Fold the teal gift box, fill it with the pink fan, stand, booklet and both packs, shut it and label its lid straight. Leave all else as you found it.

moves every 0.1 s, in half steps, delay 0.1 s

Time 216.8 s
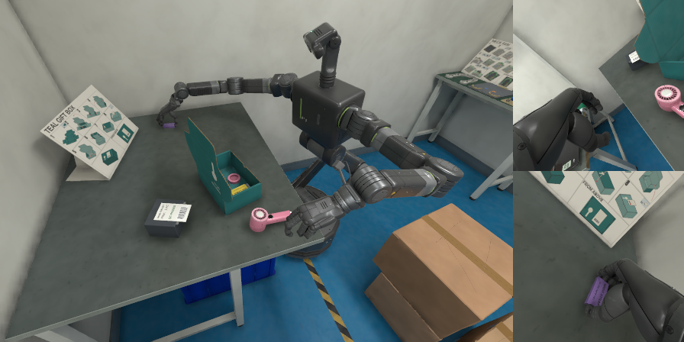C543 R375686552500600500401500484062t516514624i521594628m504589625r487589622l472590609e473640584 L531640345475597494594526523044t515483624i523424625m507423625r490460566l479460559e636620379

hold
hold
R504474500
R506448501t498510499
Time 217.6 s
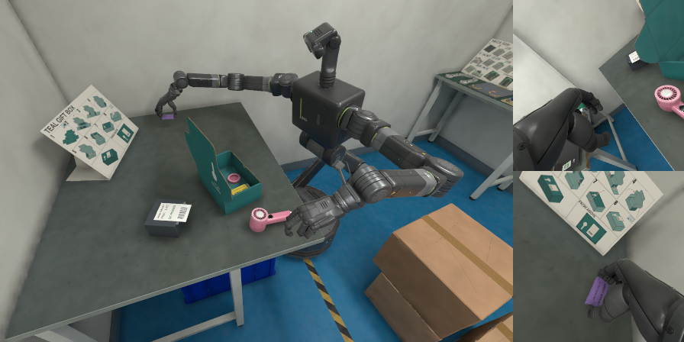C543 R380667549500600500402500478062t515514624i521594628m504589625r487589622l472590609e474634588 L531640345475597494594526523044t515483624i523424625m507423625r490460566l479460559e636620379

R593460407500450500500e518488533
R599478396501444498500e514492522
R603486392501442498500e506500510
R603486392499442497500
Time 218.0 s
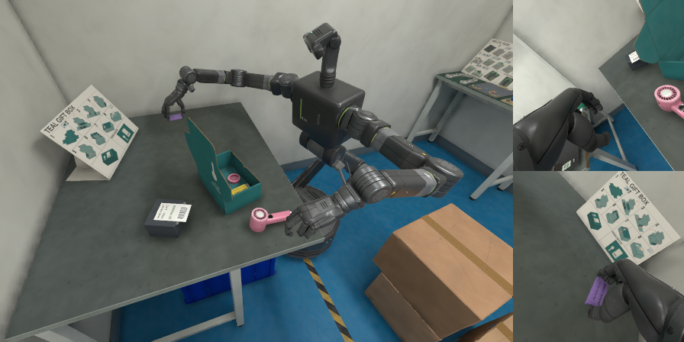C543 R400661530499600501417500445062t515514624i521594628m504589625r487589622l472590609e476632593 L531640345475597494594526523044t515483624i523424625m507423625r490460566l479460559e636620379

R604488390498442499500
R603488392498442499500
R603488392499442497500
R603486392499440497500
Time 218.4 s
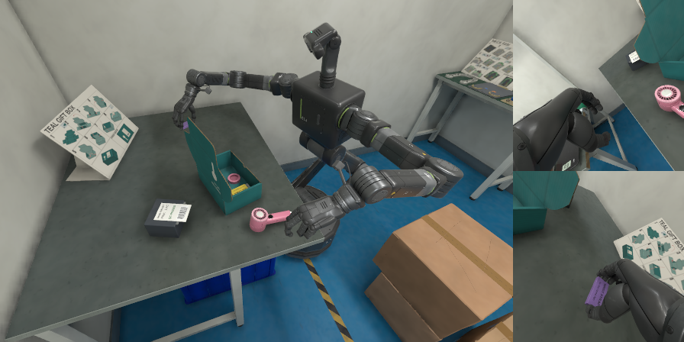C543 R420658508499600501445500416062t515514624i521594628m504589625r487589622l472590609e474634589 L531640345475597494594526523044t515483624i523424625m507423625r490460566l479460559e636620378

R601486391498442499500e473508449
R603486392498442499500
R599486395498444499500
R599488395501446498500
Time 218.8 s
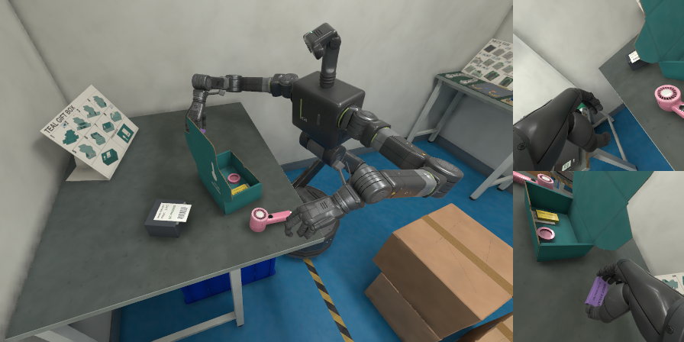C543 R441656486500600500483500401062t515514624i521594628m504589625r487589622l472590609e469636577 L531640345475597494594526523044t515483624i523424625m507423625r490460566l479460559e636620378

R590492397500450500500
R582496398498454499500t498510499m502489499
R574502400498460499500e484504404
R572504401500462500500
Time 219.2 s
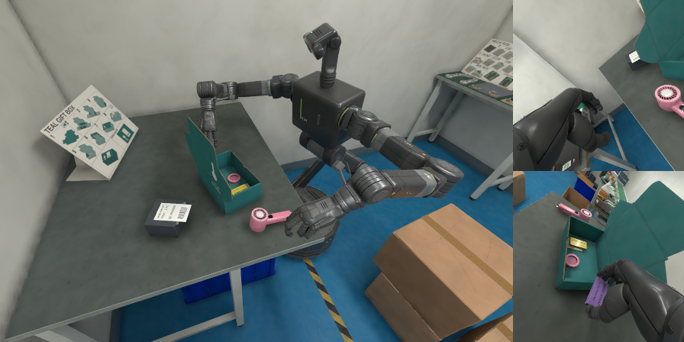C543 R458656465500600500516500401062t515514624i521594628m505589625r487589622l472590609e464638558 L531640345475597494594526524044t515483624i523424625m507423625r490460566l479460559e636620379

R570504401500464500500t498511499m500490499r500498500
R570504401498464499500
R569504402498464499500
R566504403498464499500
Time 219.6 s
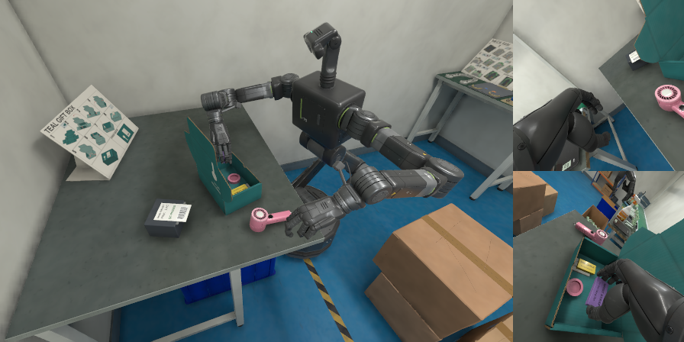C543 R472657444500600501541501409062t514514624i521594628m504589625r487589621l472590609e465638535 L531640345475597494594526524044t515483624i523424625m507423625r490460566l479460559e636620379

R566504403500464500500
R567510408500466500500t500511499r500498500e529488394
R544530441497478501500
R517556479497492501500
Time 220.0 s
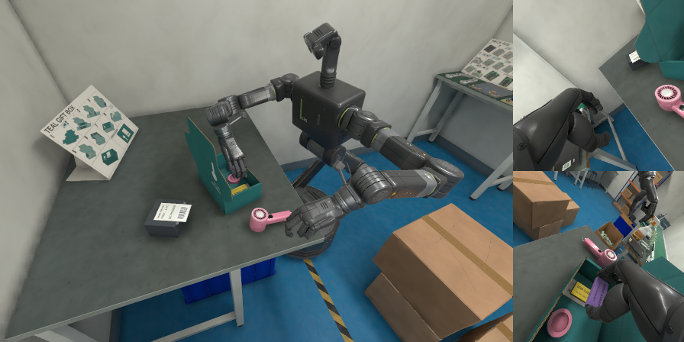C543 R485660426500600501560501420062t514514624i521594628m504588625r487589621l472590609e470637516 L531640344475597494594526524044t515483624i523424625m507423625r490460566l479460559e636620379

R498578504
R497588507
R500574504
R502552501
